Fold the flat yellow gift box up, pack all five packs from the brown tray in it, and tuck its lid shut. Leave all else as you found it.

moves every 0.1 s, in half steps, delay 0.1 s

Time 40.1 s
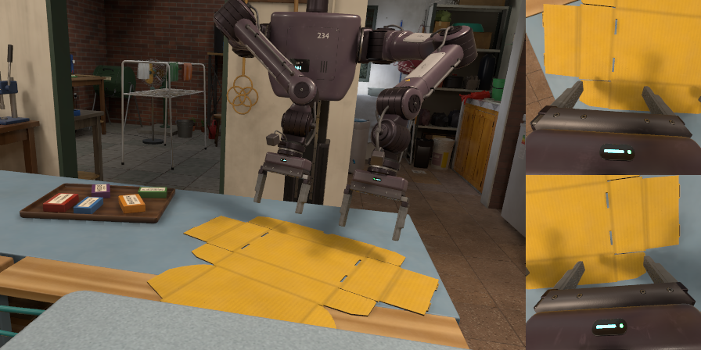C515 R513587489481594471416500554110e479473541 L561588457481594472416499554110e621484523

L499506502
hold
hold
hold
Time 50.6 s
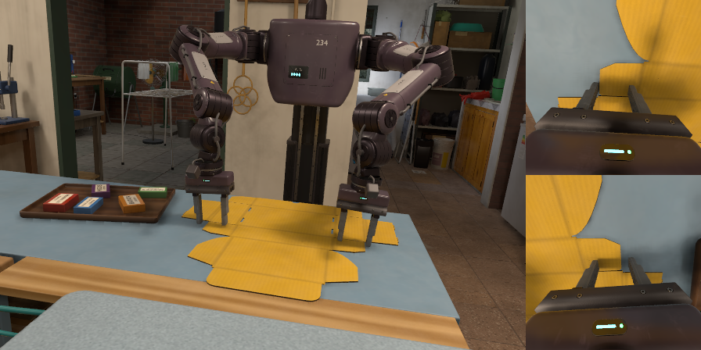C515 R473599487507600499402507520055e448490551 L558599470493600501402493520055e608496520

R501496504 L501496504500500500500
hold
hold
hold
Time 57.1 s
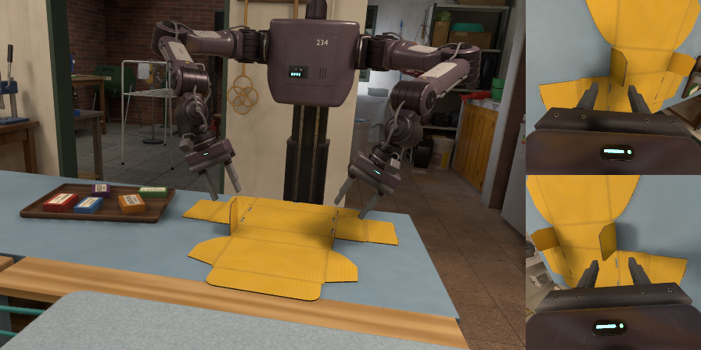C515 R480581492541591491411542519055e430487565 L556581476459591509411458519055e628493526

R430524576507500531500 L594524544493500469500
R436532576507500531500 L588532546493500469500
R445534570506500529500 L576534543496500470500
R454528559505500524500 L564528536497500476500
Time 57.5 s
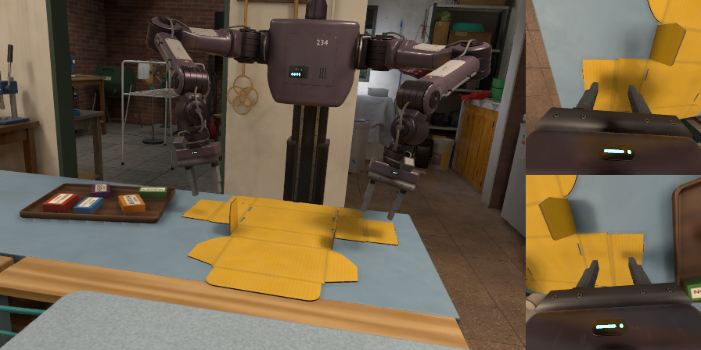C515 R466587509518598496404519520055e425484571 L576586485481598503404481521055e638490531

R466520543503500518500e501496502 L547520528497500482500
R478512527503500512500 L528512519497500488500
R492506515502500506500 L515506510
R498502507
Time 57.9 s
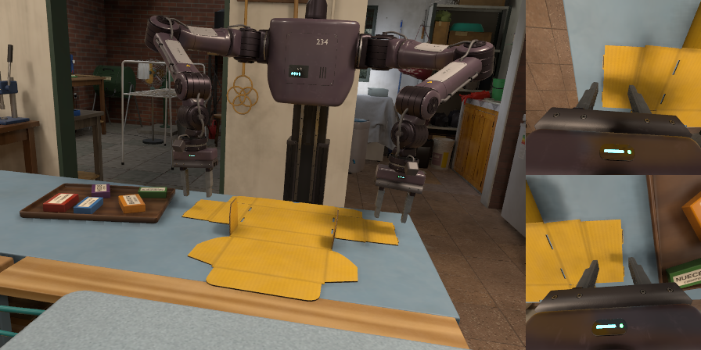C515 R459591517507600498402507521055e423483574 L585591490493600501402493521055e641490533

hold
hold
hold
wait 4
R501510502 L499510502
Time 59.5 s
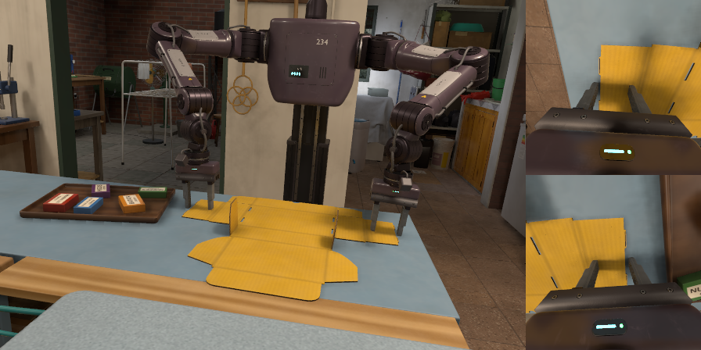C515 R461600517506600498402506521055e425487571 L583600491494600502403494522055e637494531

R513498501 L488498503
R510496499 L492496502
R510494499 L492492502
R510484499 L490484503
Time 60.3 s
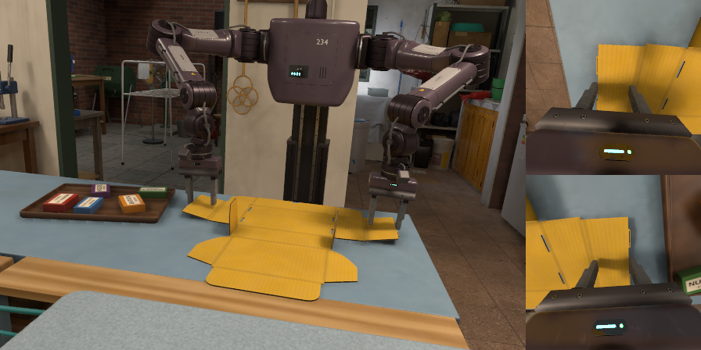C515 R463595516506600499403506521057e425486571 L581595491495600502402494521057e637493531

R528462496499498488500e493486506 L473464508501502512500
R530466496498500484500e494486508 L469466507504500515500
R534468495497500482500 L467470507505500517500
R536474494497498480500 L465474508503502520500
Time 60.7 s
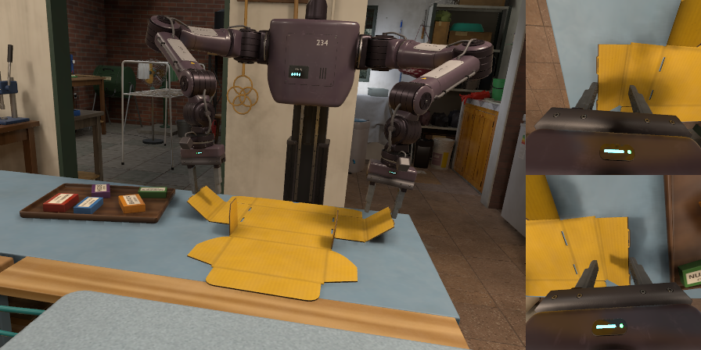C515 R467587516513599497403513521057e424483573 L578587492488599503403487520057e639490532

R530482496495498476500 L469482509505502524500
R504492501494500471500 L495492504506500529500
R476506505493500467500 L524506497507500533500
R457524510492500463500 L546524493506500538500
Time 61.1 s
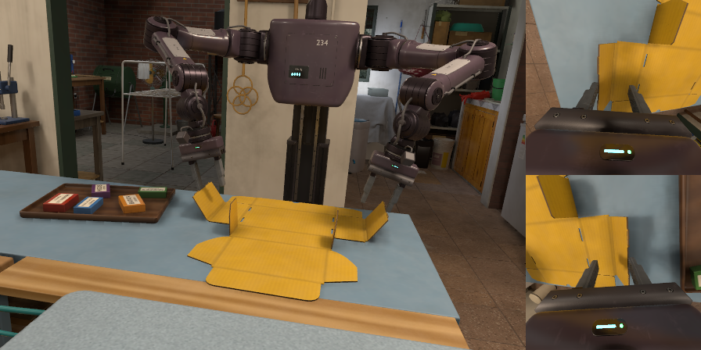C515 R468584515529596494407530521055e420483578 L576584492472596507406471520056e644490535

R449534512492500463500 L552536492506500538500
R460540511492500463500 L542540494506500538500
R479536506492500465500 L520536498506500536500
R506522500495500474500 L495520504505500526500
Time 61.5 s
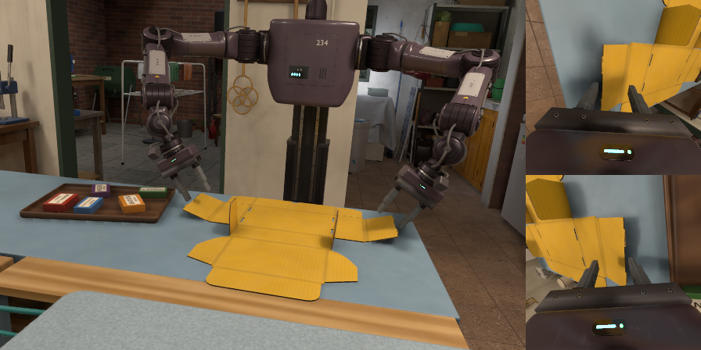C515 R460592517554583489419555518055e415490589 L585591490446583512418445518055e650495542

R528502496495500483500 L473502506502500516500
R538484495 L461484509500500508500
R538472495 L462474513
R542464494 L460466511
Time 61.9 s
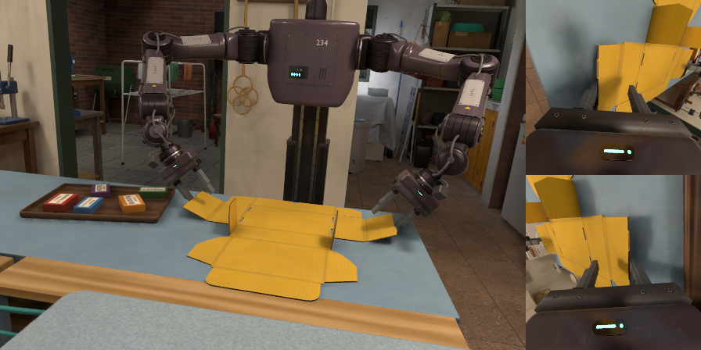C515 R465591516563577487425564516055e415493590 L579591491438577514425436516055e650498543

R540464495 L459464509
R536458494 L465460508
R532452495 L469452507
R536448494501500504500e503478489 L465448510499500496500e496478495
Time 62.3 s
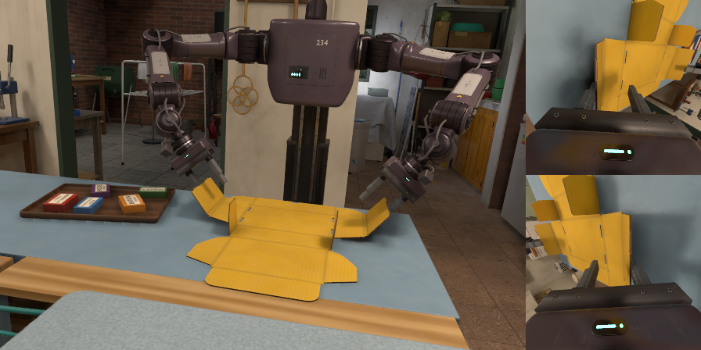C515 R473583514562577487425564516055e415491590 L571583493438577514425436516055e651496543

R542450494502500506500 L458450512498500494500
R546456493502500508500 L453456511498500492500
R542468494502500508500 L457466510500500492500
R506490500501500510500 L494490502499500490500
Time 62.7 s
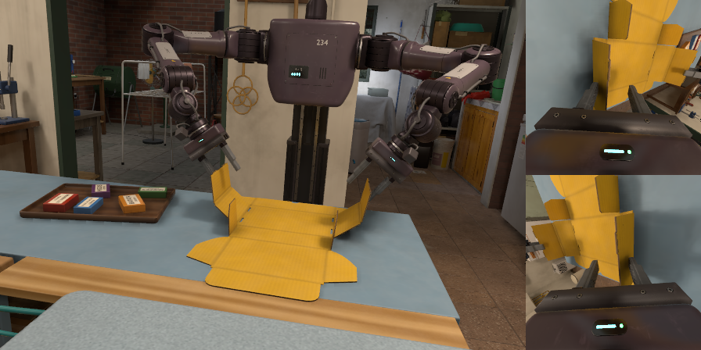C515 R482573512558580488422560517055e416487588 L562573495442581513421441517055e650492541

R465516510501500512500 L538516495497500488500
R440530515502500514500 L560530491496500487500
R432534515504500513500 L568532489498500486500
R433530515504500513500 L568530489496500487500
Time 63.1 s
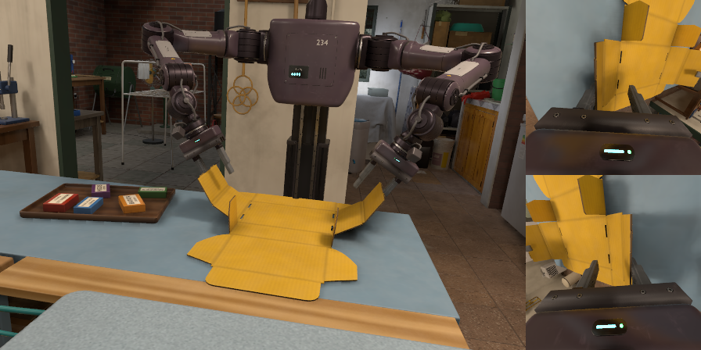C515 R474577514550586489416552518055e416486587 L570577493450586511416449518055e650491541

R442522516503500512500 L560522493497500488500
R469510521501500510500 L538512508497500490500
R497504534500500508500e495492512 L516504529500500492500
R511502555501500512500 L509500556499500488500
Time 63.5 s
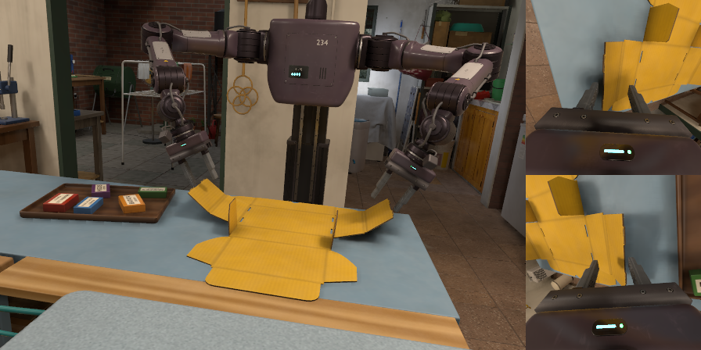C515 R465581518543590491412544519055e415486590 L580581493457590509412456519055e652491543

R519502574502500516500 L509502576496500485500
R527506588505500517500 L509506591495500483500
R535510586504500522500 L503508593496500478500
R541518565505500526500 L486518577495500476500
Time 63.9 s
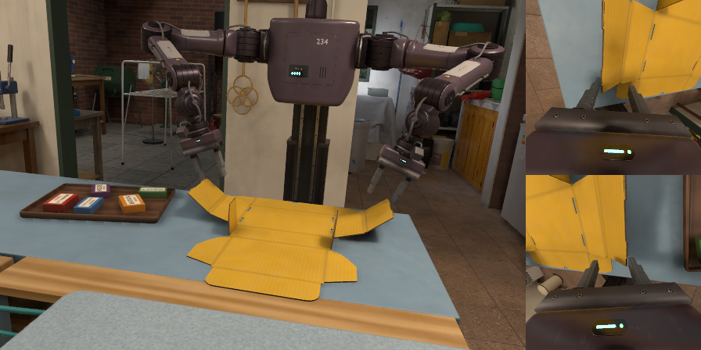C515 R470582534532594493408533520055e413485597 L583582510468595507408468520055e657490550

R548526538505500526500 L467526553495500474500
R550530509507500523500e539498402 L456530529497500474500e443510429
R548530493506500521500 L453530511498500478500e431510424
R537522490503500518500 L464522504498500484500e443510443
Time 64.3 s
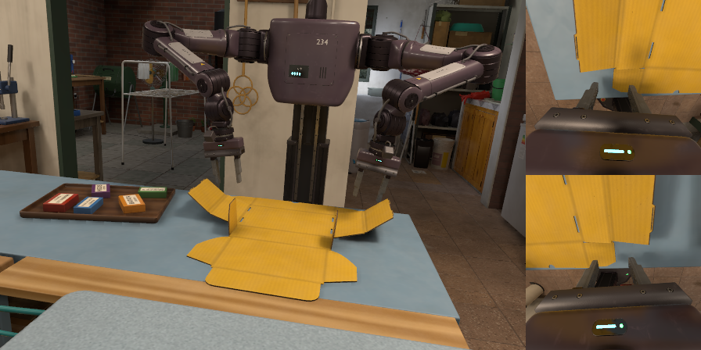C515 R480588540514599497403514521055e417485585 L575588520487599503403486521055e651492543

R524512495501500512500 L476512505497500488500
R513504501 L488504508
hold
hold
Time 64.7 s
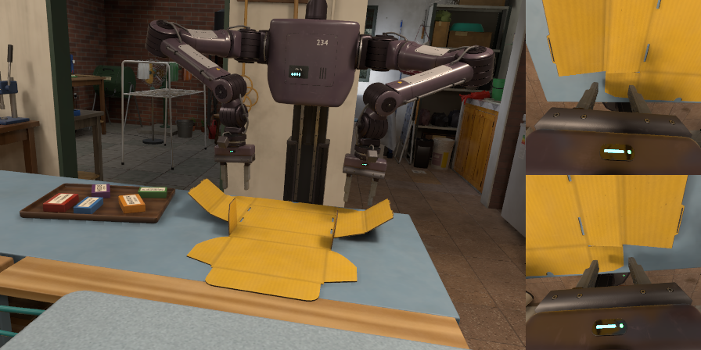C515 R485591539507600498403507521055e424486573 L571591520494600501402494521055e642494534

hold
hold
hold
hold
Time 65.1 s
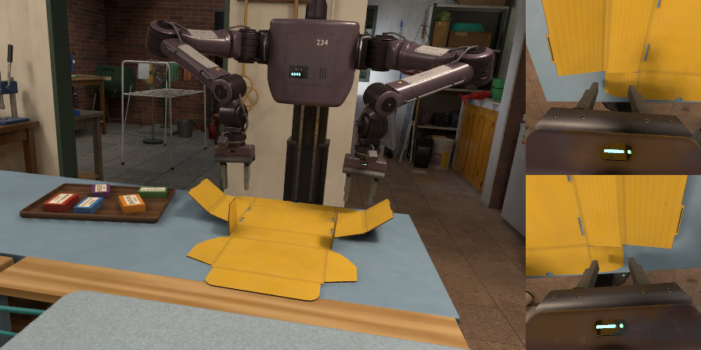C515 R485591539507600498402507521055e424486573 L571591520494600502402493521055e642494534

L502500499
hold
hold
hold
R501510502 L499510502
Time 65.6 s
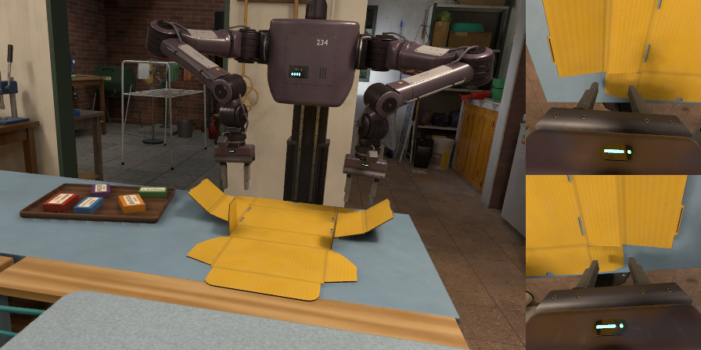C515 R485591539507600498402507521055e424486573 L571591520494600502402493521055e642494534

R501524502 L495522505
R502534501 L493532504
R504536501 L490536503
R504528501 L495528504
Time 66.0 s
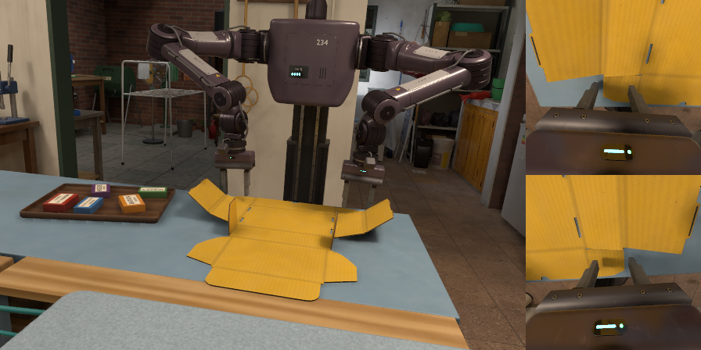C515 R485597539507600498402507521055e425489572 L570597520494600502402493521055e640496533

R504514501500500500500 L495514504
R507504502 L493504504
R511500501 L489500505
R513500501 L488500503
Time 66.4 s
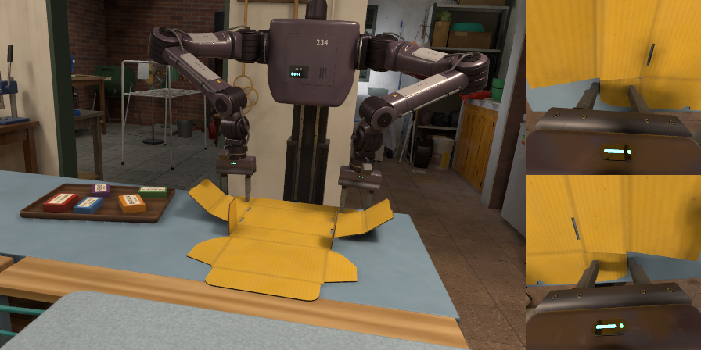C515 R486600538506600499402507521055e426491570 L569600521494600501402494521055e639498533

R510498499 L490498503
R508496500 L490496503
R508492500 L490492503
R508484500 L490484503
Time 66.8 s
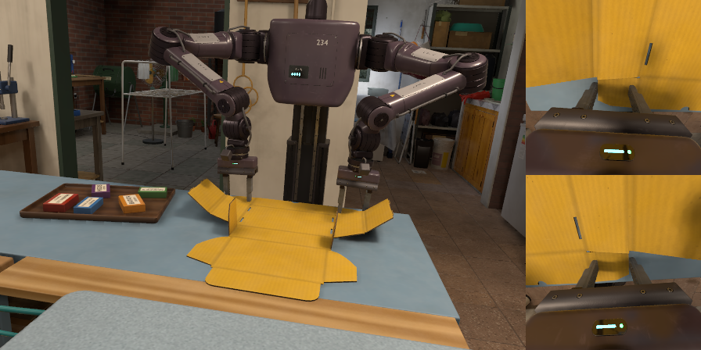C515 R487600538506600499402506521056e427491569 L568600521495600502402495521056e637498532

R510478499 L490476503
R514472498499500496500 L487470504500502506500
R518466497498500492500 L483468505500502508500
R522462496497500490500 L479464506503500510500
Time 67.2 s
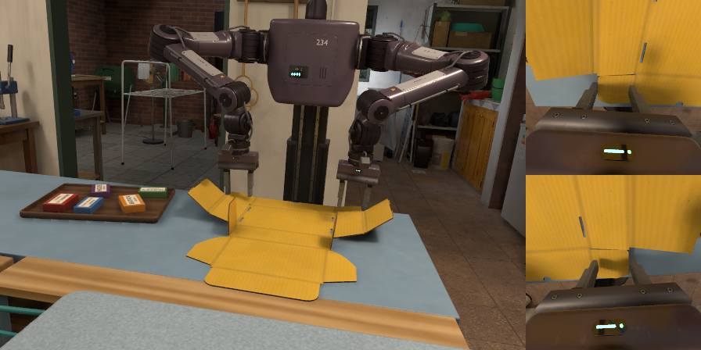C515 R487595538506600499402506521057e427489569 L567595521494600501403494521057e638497532

R526462497496500487500e493482510 L473462508503500512500
R532464495497498482500 L469464507503500518500
R530468496496498478500 L471470508504500522500
R510482499494500471500 L489482505506502529500
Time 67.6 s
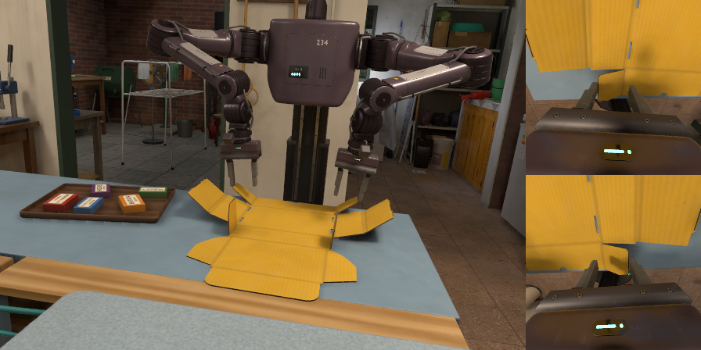C515 R491587537514599498403514521057e425485572 L563587522486599503403486520057e640494533

R485500504494500462500 L515498500508502537500
R467518507492500458500 L532518495508500542500
R461530509491500461500 L540530493507500540500
R469536509492500463500 L534536497506500538500
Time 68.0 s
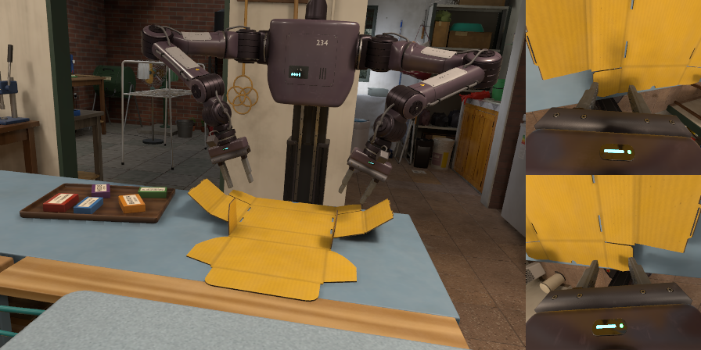C515 R487588538539592493410540519055e415488589 L567588521461592509410460519055e653495545

R483534505493500467500 L518534497505500534500
R508520498495502481500 L494522502503498520500
R527504494 L473506506e489502484
R530488496499500498500 L469488509
